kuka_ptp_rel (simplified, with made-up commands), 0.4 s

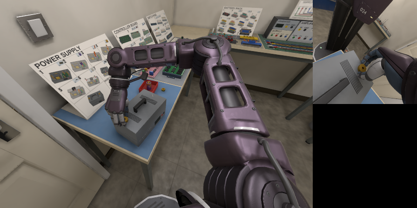R joints 107 38 -107 97 141 -80 -90, 408 -80 132, 0 0 -100, -77 64 1, 25, tips 13 21 105, 20 58 105, 5 58 106, -8 34 55, -18 32 50. Torso joints 598. Base. Head -31 46. Camera 120 -44 481, 60 -36 -72, -51 -86 0

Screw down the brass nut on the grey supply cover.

PTP_REL {A1 1.97, A2 -0.44, A3 -3.14, A4 0.19, A5 1.86, A6 1.68, A7 -1.36}
GRIP(4.8)
SET_thumb({thumb_x -1.0, thumb_y 5.6, thumb_z 0.0})
SET_index({index_x 0.0, index_y -5.6, index_z 0.0})
SET_middle({middle_x 0.0, middle_y -6.8, middle_z 0.1})
